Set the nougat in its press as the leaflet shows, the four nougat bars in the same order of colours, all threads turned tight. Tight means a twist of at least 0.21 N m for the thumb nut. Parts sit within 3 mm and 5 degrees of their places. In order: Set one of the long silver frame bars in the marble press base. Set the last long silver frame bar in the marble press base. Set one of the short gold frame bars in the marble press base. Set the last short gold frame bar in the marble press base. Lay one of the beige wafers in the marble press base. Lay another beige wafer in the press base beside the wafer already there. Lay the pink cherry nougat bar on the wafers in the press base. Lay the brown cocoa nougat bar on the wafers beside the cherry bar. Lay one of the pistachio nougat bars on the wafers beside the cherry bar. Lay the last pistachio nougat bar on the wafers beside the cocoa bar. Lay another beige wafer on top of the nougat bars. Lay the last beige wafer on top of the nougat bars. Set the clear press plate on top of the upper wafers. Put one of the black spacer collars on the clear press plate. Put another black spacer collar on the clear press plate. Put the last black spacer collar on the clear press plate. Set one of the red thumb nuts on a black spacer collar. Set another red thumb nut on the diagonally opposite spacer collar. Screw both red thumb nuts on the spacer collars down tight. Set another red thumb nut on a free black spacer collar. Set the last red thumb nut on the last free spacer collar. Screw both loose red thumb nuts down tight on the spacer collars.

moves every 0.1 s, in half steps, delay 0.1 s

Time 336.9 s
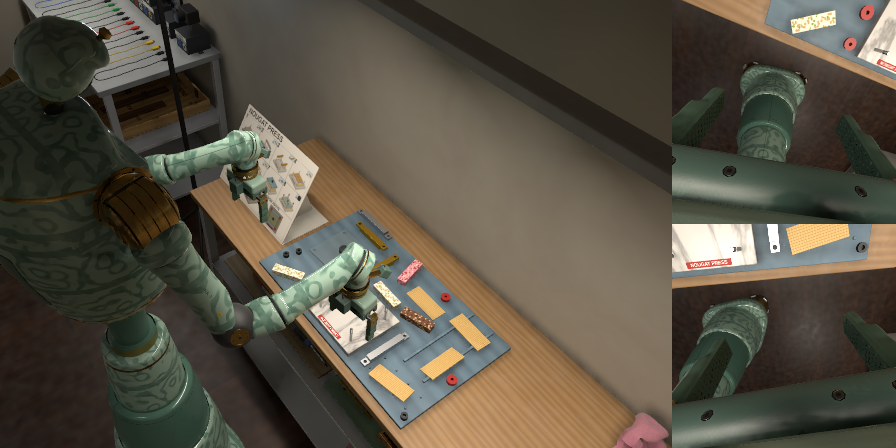C546 R512810465499600500570501429110e449764430 L443799550500600500570500428110e373758540

hold
L500498500
L505492506502504498500
L514480515506510495500e504492520
L521464524507518491500e508486533
L528450533511524489500e509478545
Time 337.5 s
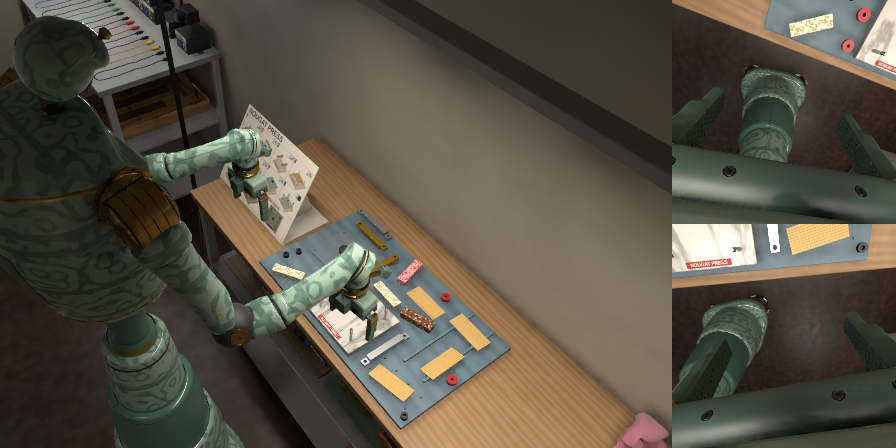C546 R512810465499600500570501429110e450764430 L445797551502600501567500426110e373757542

R498498500 L534436538515530486500e512470555
L535426544517536488500e513462565
L533414547521544488500e514452575
L532406549525548489500e511442581
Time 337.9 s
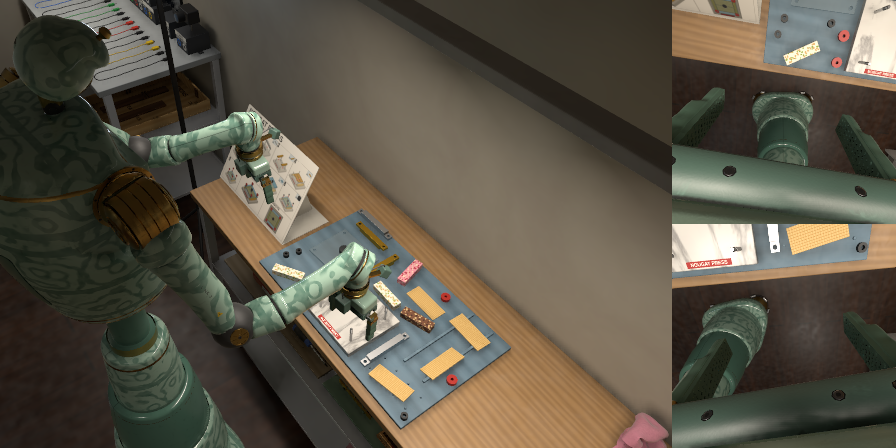C546 R512810465499600500570500429110e449764430 L451785559511599510550503413110e376751553

L526398551527552493500e510428587
L516396553530554499500e504414590
L502394554532556502500e498402589
L490394555533556508500e487392586
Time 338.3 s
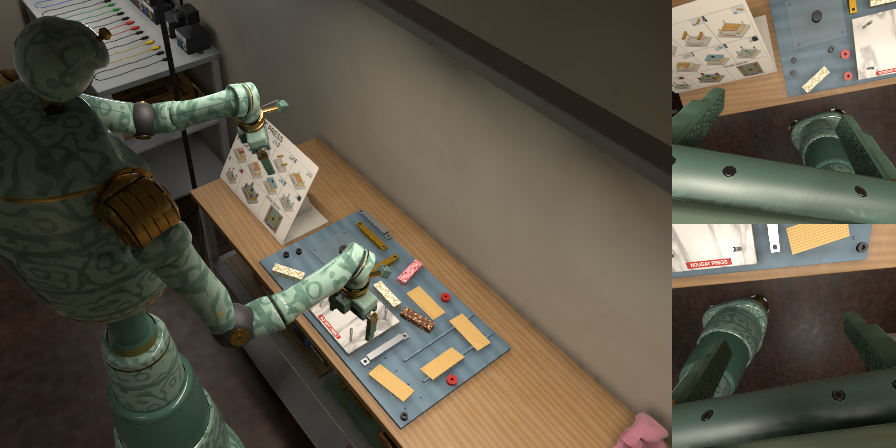C546 R512810465499600500570501429110e449764430 L457764570523595523515520403110e378737571

L476398559532554515500e479384581
L460400561530550519500e468376574
L445404562529546525500e455372565
L431410564527542527500e444370555
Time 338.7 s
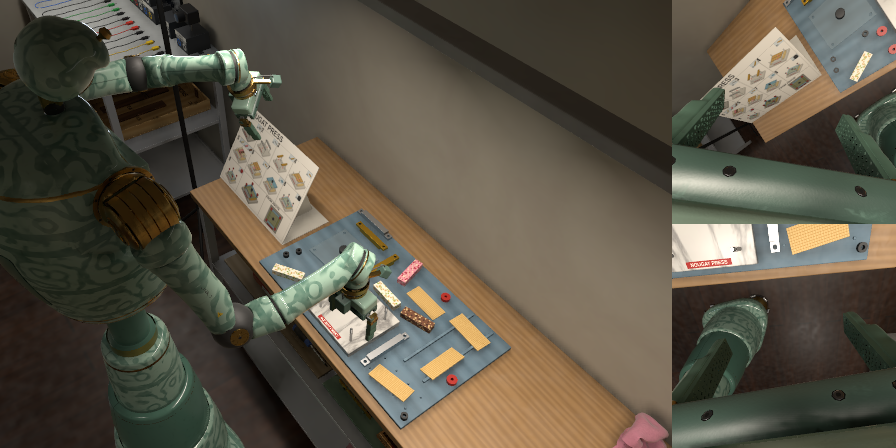C546 R512810465499600500570501429110e449764430 L452743582526590536475542413110e373713588

L418416563521536530500e432372542
L408420558516530532500e429378528
L401426553511524531500e421386517
L396432546505520530500e413402510
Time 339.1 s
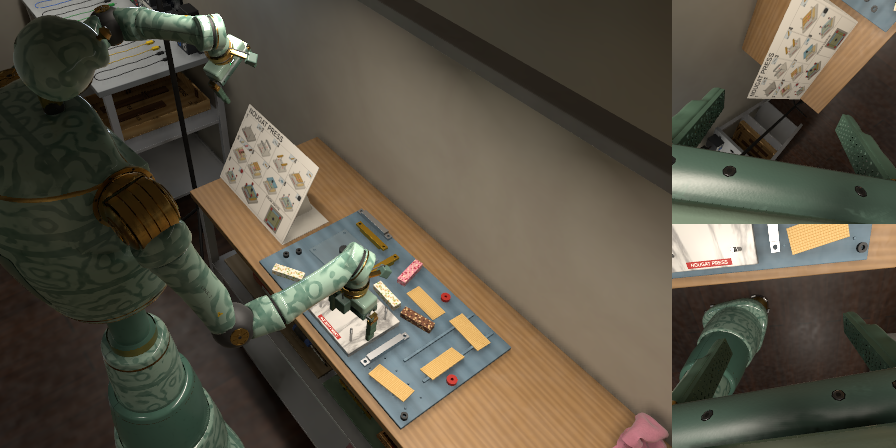C546 R512810465499600500570501429110e449764430 L436725596518588544443546432110e359686598

L395440534499516526500e409412500
L396448524494514523500e409426494
L401456515490512519500e412440490
L410464506488512515500e418454487
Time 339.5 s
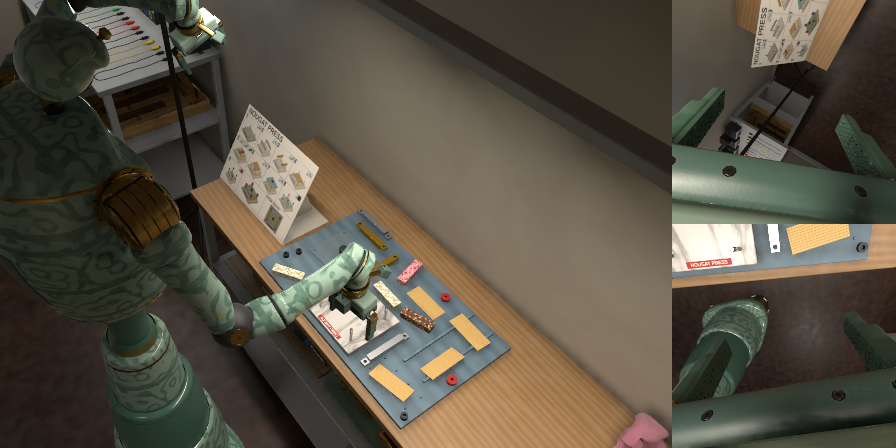C546 R512810465499600500570501429110e449764430 L417713603509589544428536440110e340668598

L421472499487510511500e426464484
L431478494487508507500e434472483
L442484488487508506500e444482486
L454488487486508504500e454488487
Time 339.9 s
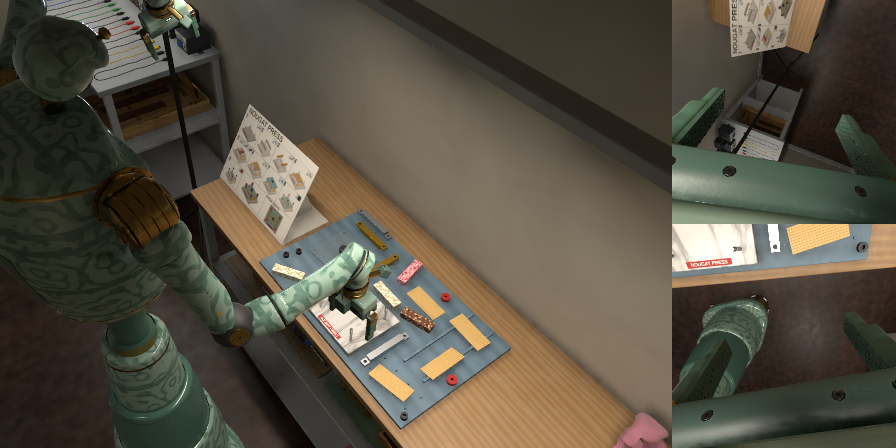C546 R512810465499600500570501429110e449764430 L397706603503594534420523445110e323660595

L465492490490506503500e467492490
L477494492492504503500e477496492
L487496493e487498495
L494498497498500500500e494500499
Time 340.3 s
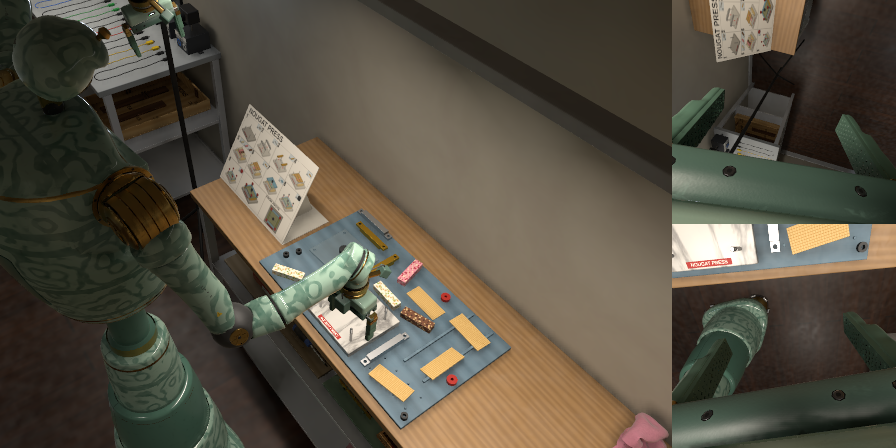C546 R512810465499600500570500429110e449764430 L389704601503596527417518447110e315658593

Le498500500
hold
hold
hold
R502498504
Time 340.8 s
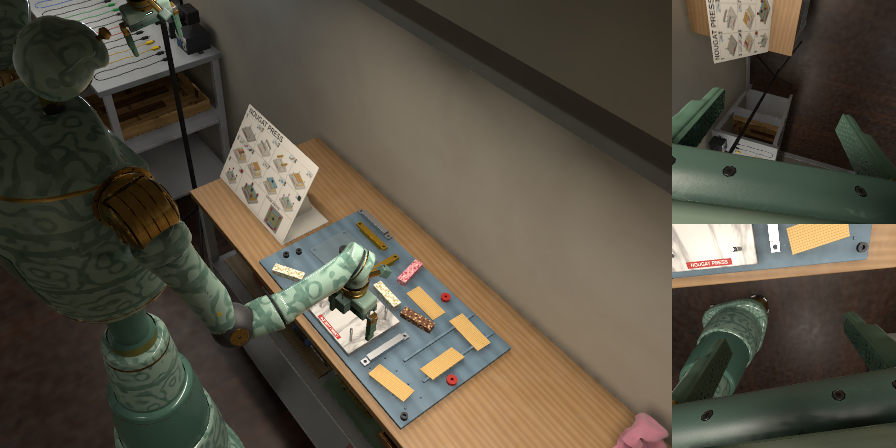C546 R512810465499600500570501429110e449764430 L388704601503596526417517447110e314658593

R506490515504496498500
R510478537508490495500 L500500500
R515464561511484493500e522490516
R517450583513480493500e532484521
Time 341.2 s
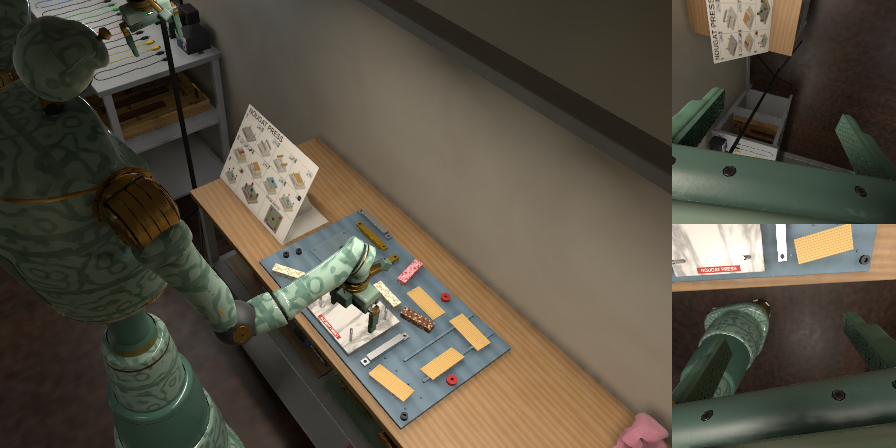C546 R513807470501600504573501432110e450764432 L388704601503596526417517447110e314658593

R519434601517474490500e539480528
R517418617521470486500e542476536
R512402627522464483500e547470539
R505386636522458481500e553462542
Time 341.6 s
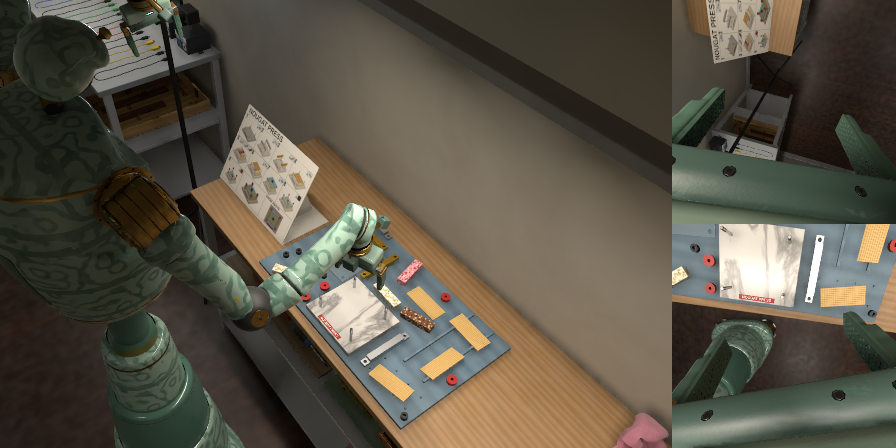C546 R517792493508598517585502448110e458759438 L388704601503596526417517447110e314658593

R493374640522454479500e557452546
R479364637522450477500e559444546
R464356631520446478500e559434546
R449352620517444476500e559424544
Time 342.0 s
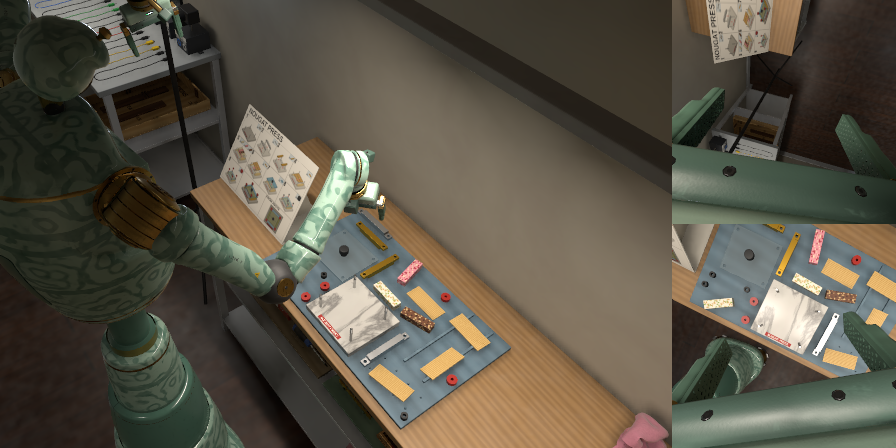C546 R514766522513593535598493480110e470750447 L388704601503596526417517447110e314658593

R435356606513442474500e557414540
R425366589509442473500e552408536
R419376569503444472500e550400531
R415388550499444470500e545392523
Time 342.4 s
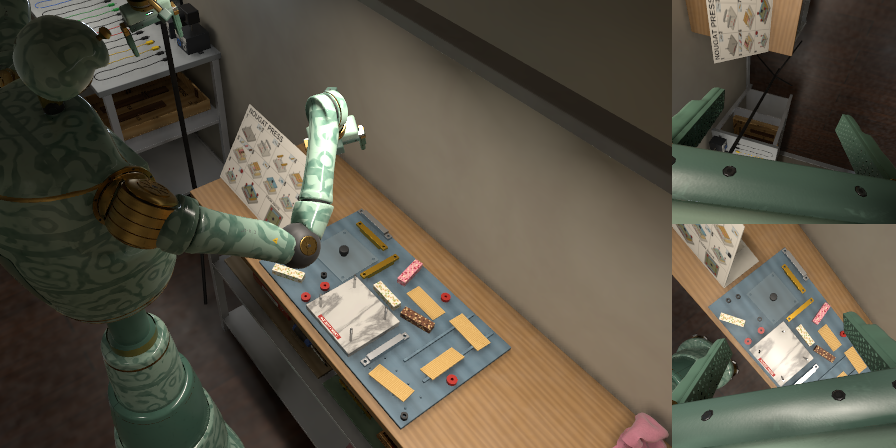C546 R501737543513587548595475520110e482732457 L388704601503596526417517447110e314658593

R419406529493448471500e536390516
R425422510487452473500e529384509
R433438493483458476500e522386500
R445452478479464476500e515384492
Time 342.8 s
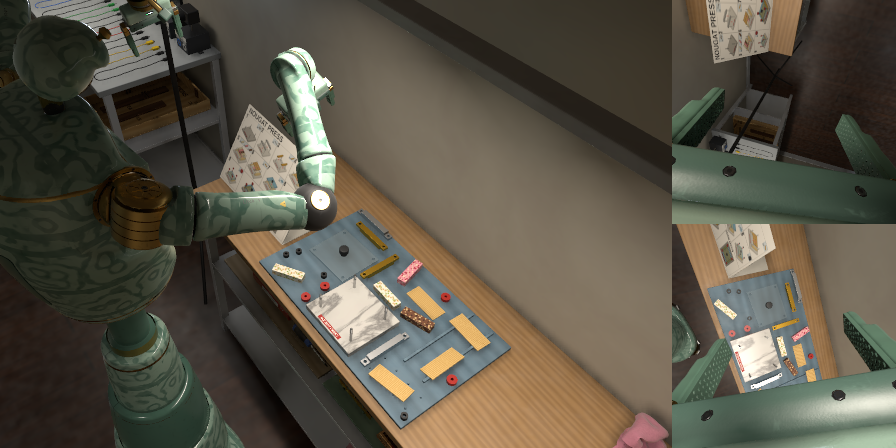C546 R484718548514587547574459553110e490709461 L388704601503596526417517447110e314658593

R458464464476470479500e508386485 Le502500500
R473472453474476481500e501390476
R484476445474482483500e495396470
R491480441474486487500e489404469
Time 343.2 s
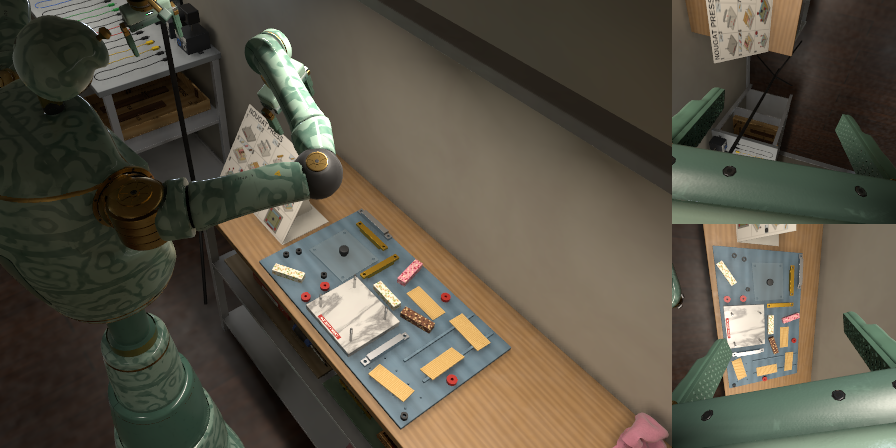C546 R477711540521591535555460573110e492685458 L388704601503596526417517447110e314658593

R499482438475492491500e484412466
R505484435475498493500e482420462
R507486435479502494500e480430462
R507486437481502496500e478438460
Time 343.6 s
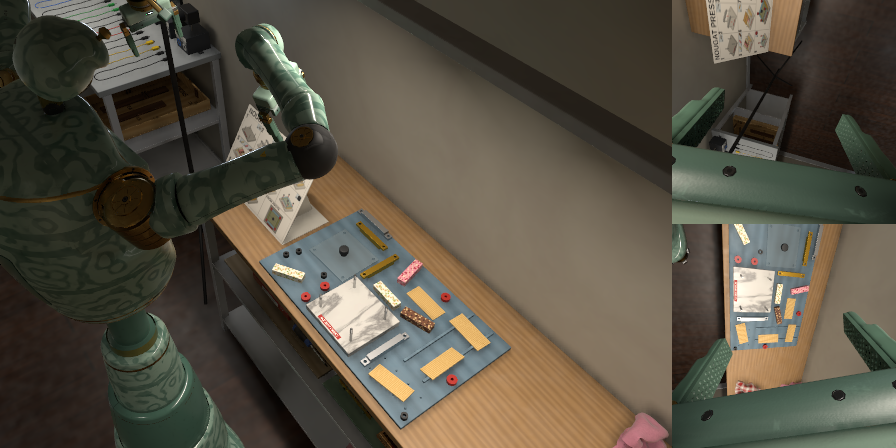C546 R477708527526594520548469582110e489667450 L388704601503596526417517447110e314658593

R508488441484504500500e478446462
R506488445486506502500e478454466
R505488451488508501500e481462470
R504490459490506501500e481470474
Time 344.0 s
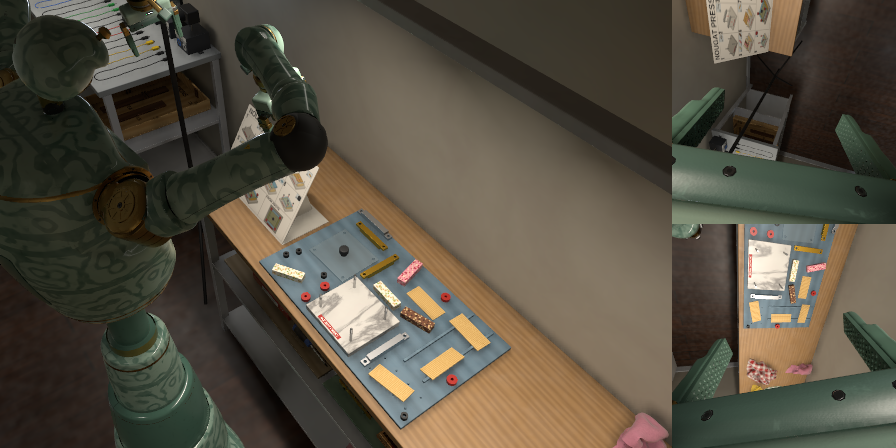C546 R478705515527596509551478583110e485655442 L388704601503596526417517447110e314658593

R502492468492504503500e483476478
R501494474494504503500e488482483
R500496482e493488489
R501498492498502500500
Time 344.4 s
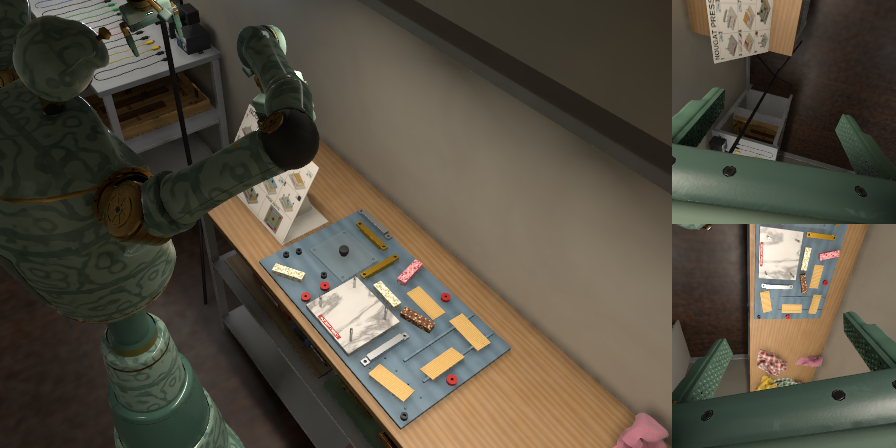C546 R479704509526596503554483582110e481650437 L388704601503596526417517447110e314658593

hold
hold
hold
hold
hold
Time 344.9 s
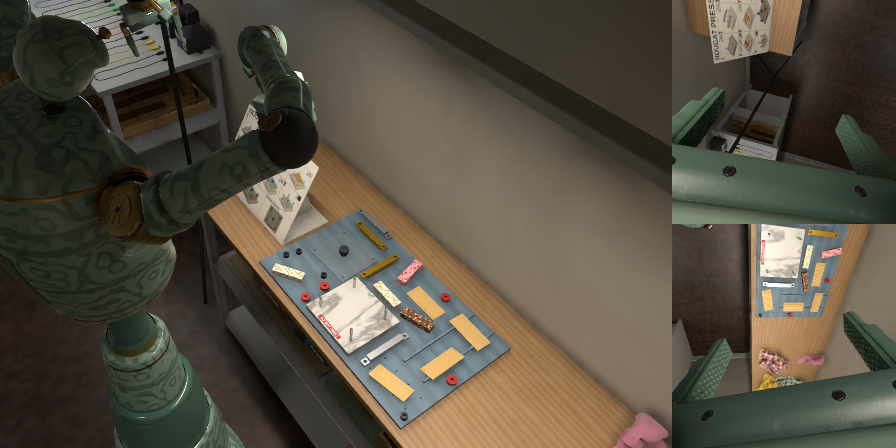C546 R479704508526597502554483582110e481649436 L388704601503596526417517447110e314658593

B503495499
B507489497
R504500498 B511481494
B515475492
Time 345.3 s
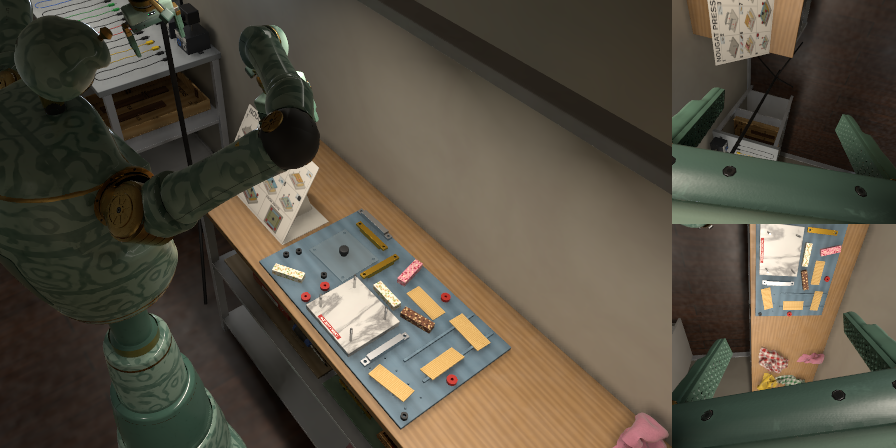C546 R481703507526596502555483582110e483649435 L391704600504596526417517447110e317658592

B519468491
R508502495 B522463489
B524459488
B526456487
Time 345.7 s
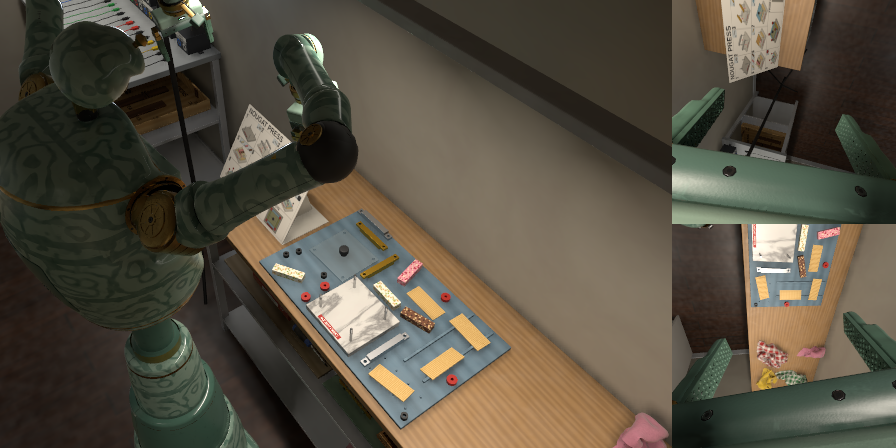C546 R499704499526597502557483580110e496649428 L411704595504596526415517450110e334658590

B527453486
B528451485
B528451486
B528452486
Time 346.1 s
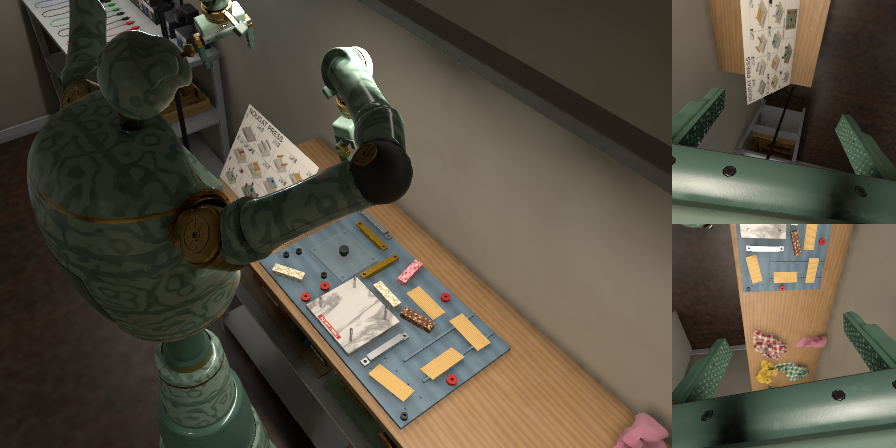C546 R522704487526597500560483578110e516649417 L438704587505597526413517454110e361658585

B527454487
B525457487
B523462489
B520467490
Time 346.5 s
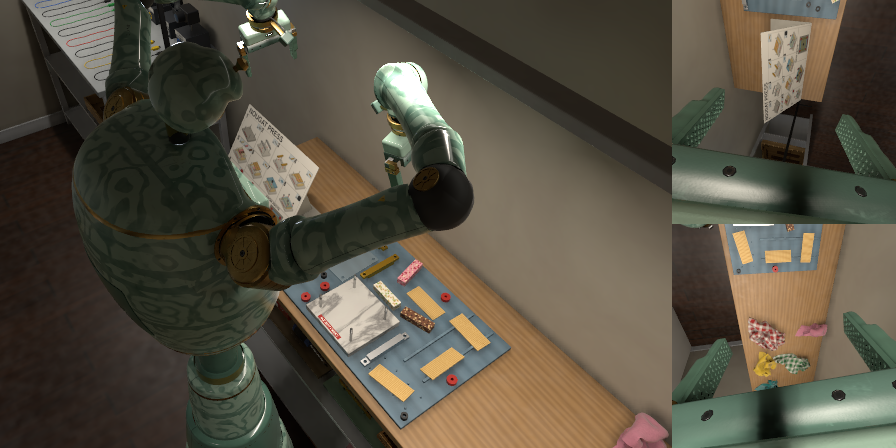C546 R544704475526597500563483576110e535649405 L464704578506596526411517457110e387658579

B516472492
B512479493
B508486496
B505493498
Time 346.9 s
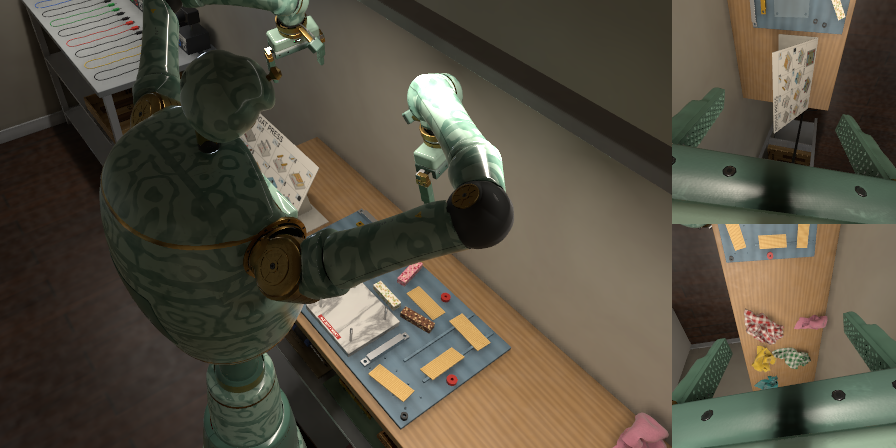C546 R556704468526597499565483574110e546649397 L479704572506596526410517459110e403658575

hold
hold
hold
hold
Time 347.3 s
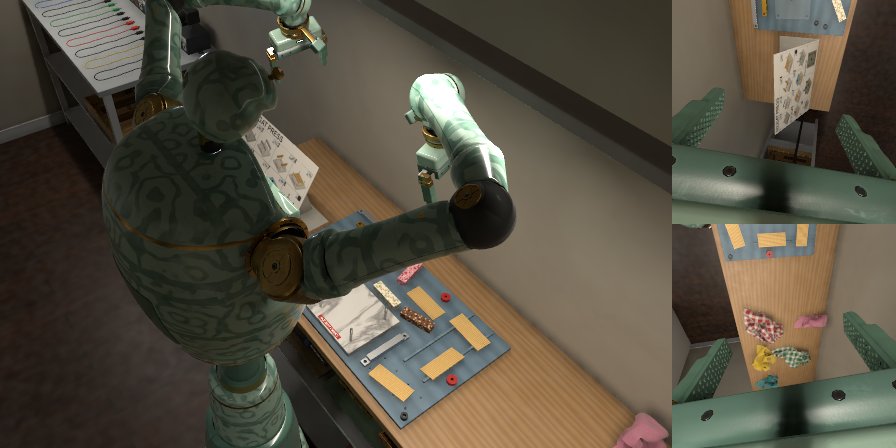C546 R556704468526597499565483574110e548649396 L479704573507596525410517459110e405658575

hold
hold
hold
hold
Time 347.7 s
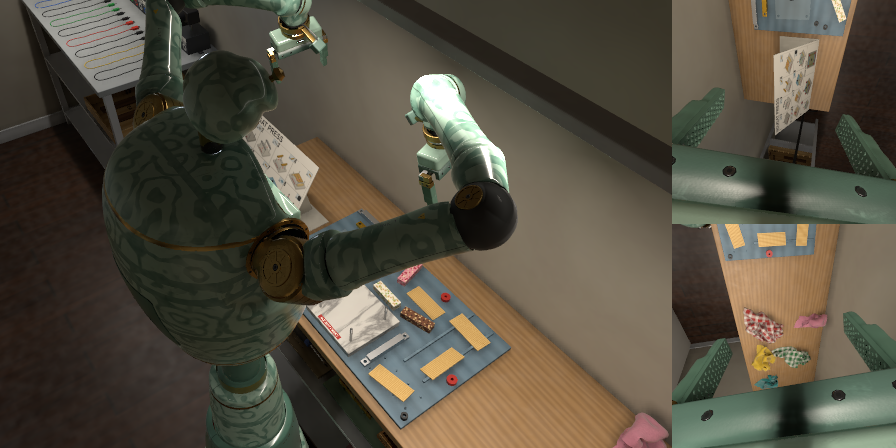C546 R557704468526597499565483574110e548649396 L479704572507596525410517459110e405658575

hold
hold
L500500498
R500506498e502510500 L500506498e500510502
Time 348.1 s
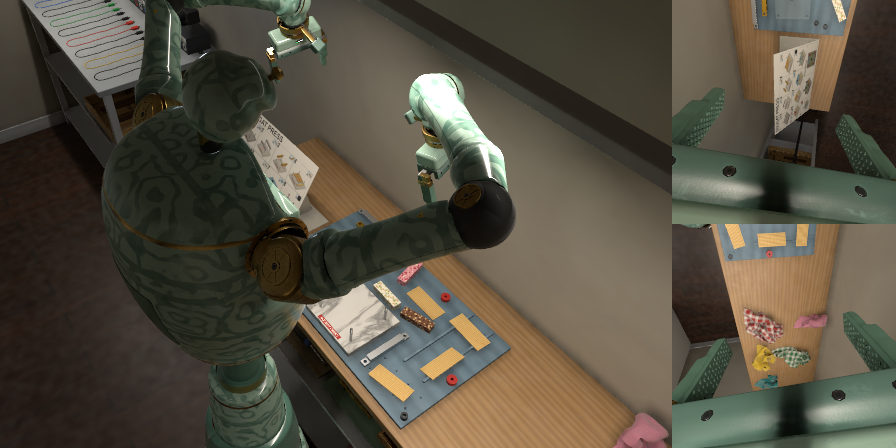C546 R556704468526597499565483574110e548649396 L479704572507596525410517459110e405658575

R500516500e502522500 L500516500e502522504
R500528500e502534500 L500528500e502536504
R500538500e502542500 L500538500e502544504
R500546500e504548500 L498546500e500550504
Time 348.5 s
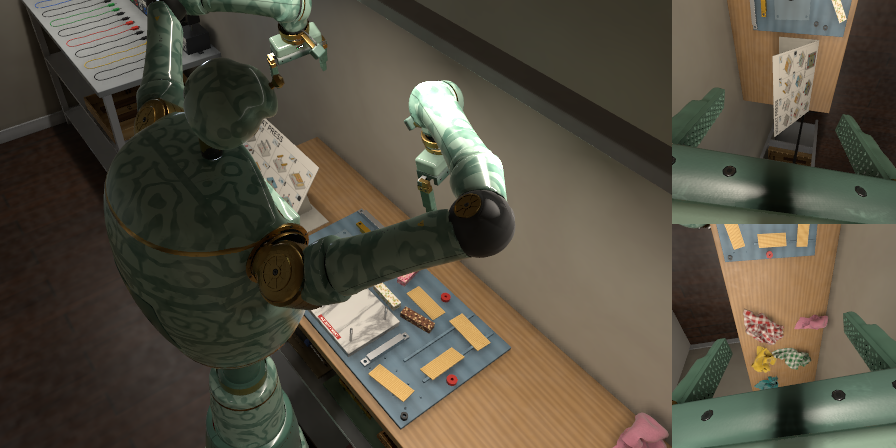C546 R556708468526597499565483574110e549653396 L479708572507596525410517459110e405663575

R500554498e506552501 L500554500e501554506
R500550498e504550500 L500548498e502550504
R498546500e504548500 L500546498e500550502
R498542500e502546502 L498542500e500548502
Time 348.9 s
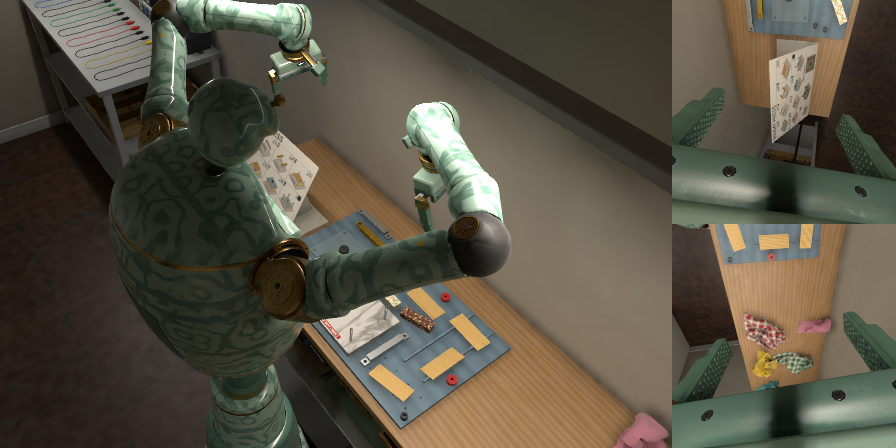C546 R557719468526597499565483574110e550664396 L479719572507596525410517459110e406674576

R498544500e502546500 L498544500e500548502
R500544500e502546500 L500544500e502546502
R500540500e502544500 L500540500e502544502
R500540498e502544500 L500540500e500544502
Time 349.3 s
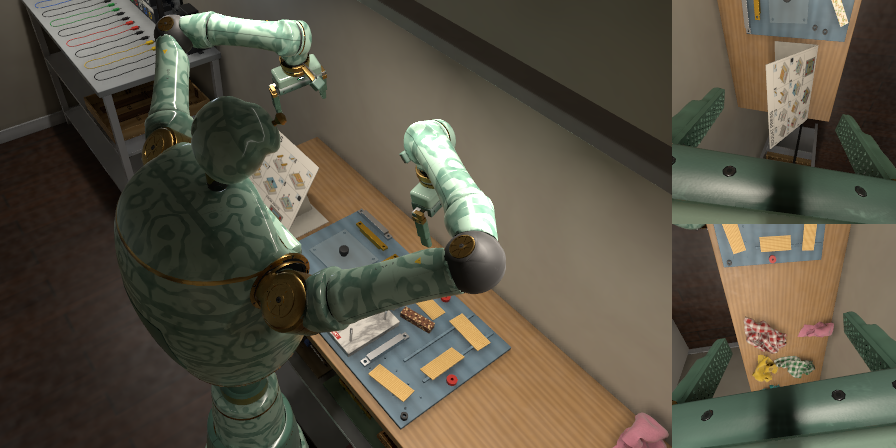C546 R556729468526597499565483574110e550674397 L479729572507596525410517459110e406684577

R500542498e502544500 L500542498e500546502
R500542500e502544500 L498542498e502546502
R500540500e502542502 L498542500e500544502
R498538500e502540500 L500538500e502542502
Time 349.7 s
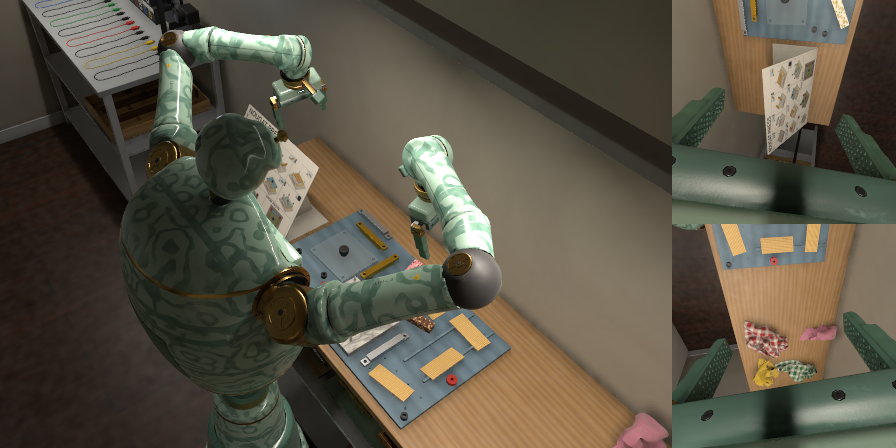C546 R557736468526597499565483574110e551683397 L479736572507596525410517459110e406693577

R498538500e502540500 L500538500e502542502
R500540500e502542500 L500540500e502544502
R500542498e502544500 L500542500e502546502
R500542498e504546500 L500542498e502546502
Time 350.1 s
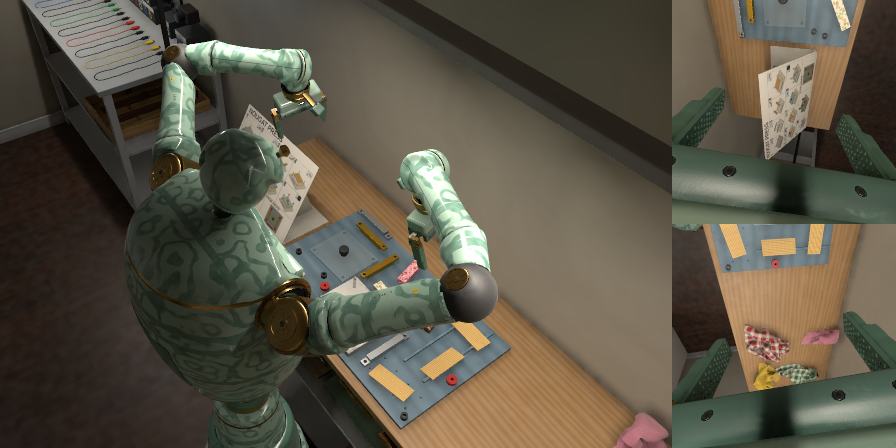C546 R557746468526597499565483574110e551692397 L479746572507596525410517459110e406702577

R500542500e504546502 L498542498e502546504
R498540500e504542502 L498538500e500544504
R498534498e502538500 L500532500e502540502
R500522498e498532498 L500522498e502532500
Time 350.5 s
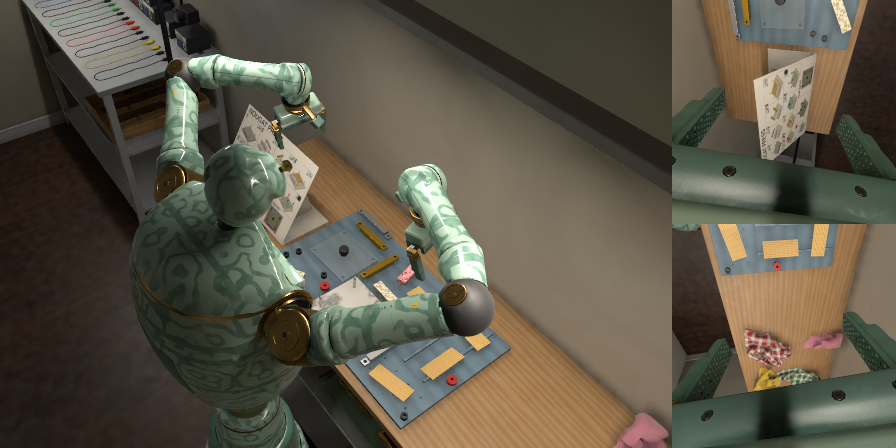C546 R556755468526597499565483574110e552701397 L479755572507597525410517459110e406712578

R500510498e498518500 L498512498e502520500
hold
hold
R498502500
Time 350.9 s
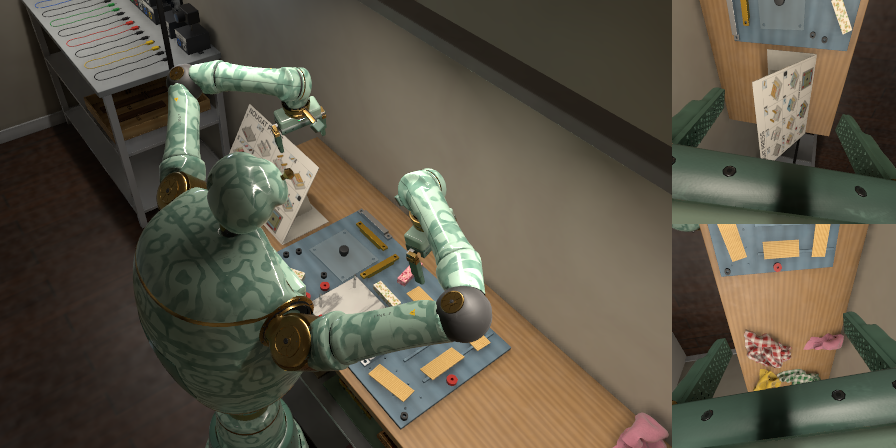C546 R557757468526597499565483574110e552705397 L479757572507596525410517459110e407717578

L500500500
hold
R500504500 L500502500
R500512500e502514500 L500512498e502512502
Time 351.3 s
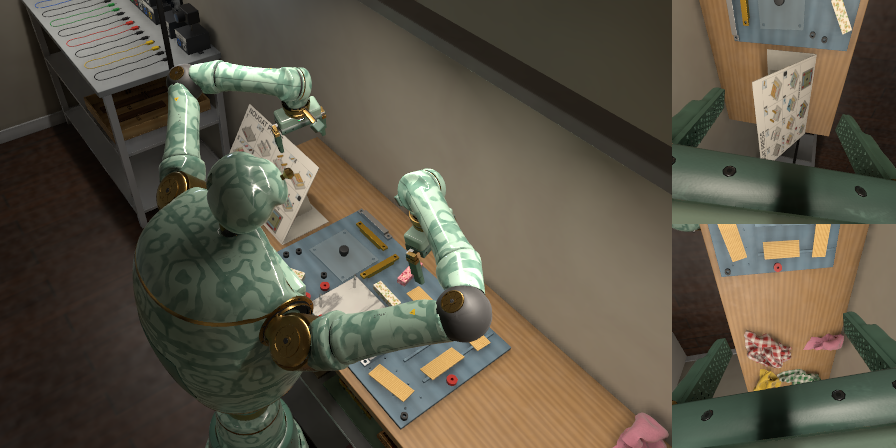C546 R556757468526597499565483574110e552705397 L479757572507596525410517459110e407717578

R500522500e502526500 L500524500e502526502
R500532500e504536500 L500534500e502538504
R500540500e506542501 L500540500e503544506
R500550500e508546501 L500550500e503548506
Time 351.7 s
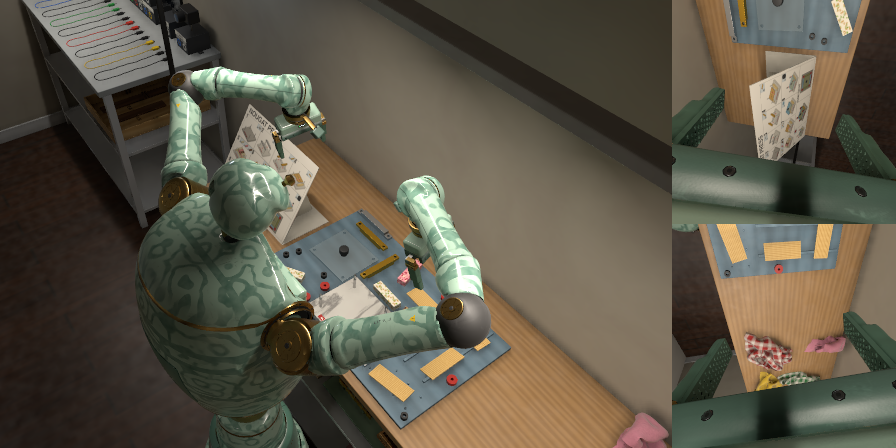C546 R557762468526597499565483574110e552710397 L479763572507597525410517459110e407721579

R500554498e508548501 L500552500e503550506
R500548498e506544501 L500548500e503546506
R500538500e504540502 L500538500e502540504
R500538500e504540502 L500538500e502542504
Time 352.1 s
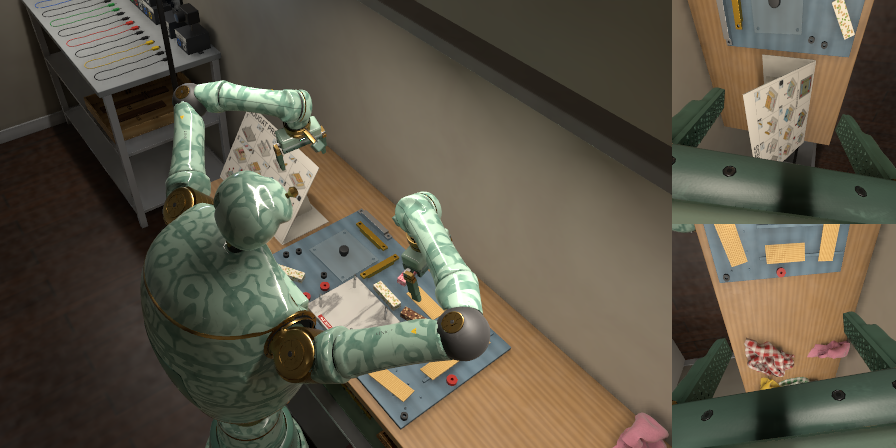C546 R557772468526597499565483574110e554720397 L479772573507596525410517459110e407731580

R498538500e504540502 L498540500e502542504
R500538500e504538502 L500538500e502540504
R500540500e506540501 L500540500e504542504
R500540500e506542501 L500540498e505542506
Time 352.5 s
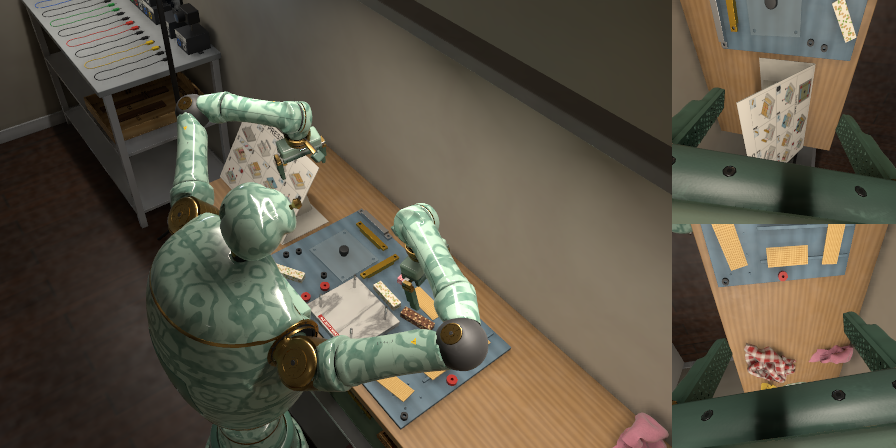C546 R557781468526597499565483574110e555728397 L479781573507596525410517459110e408740581

R500538500e506540501 L500538498e502542504
R500540500e506542501 L500540500e503542506
R500540498e506540501 L498540500e503542506
R498538498e506538501 L498538500e503540506
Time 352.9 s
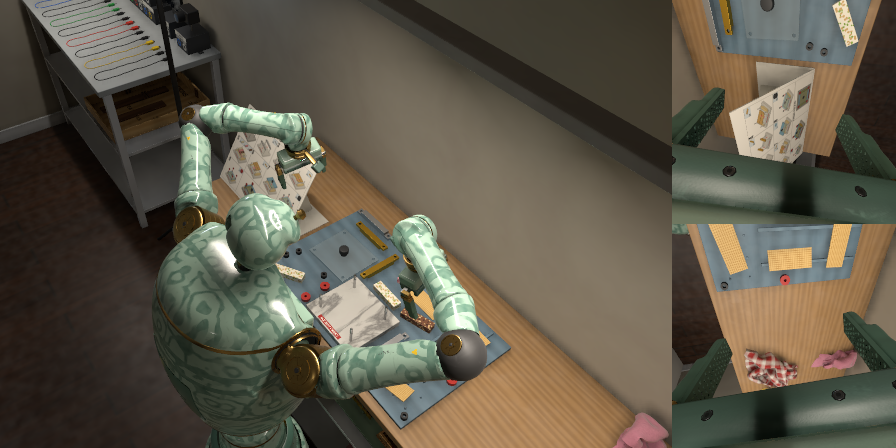C546 R557790468526597499565483574110e556737398 L480790573507596525410517459110e408749582

R498536500e506536501 L500534500e504538504
R500536500e506538503 L500536498e505538506
R500538500e506538501 L500538498e505540506
R500538498e506538501 L500538500e505540506
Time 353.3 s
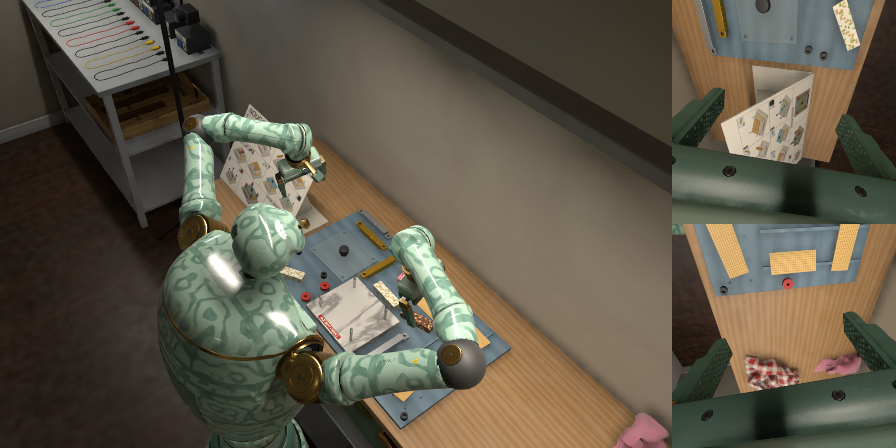C546 R557798468526596499565483574110e558745398 L479798572507596525410517459110e409758583

R498538498e506538501 L498538500e503540506
R498536500e506538503 L498536498e503540506
R498536500e506540503 L498536498e505542506
R498532498e506538501 L498532500e505540506
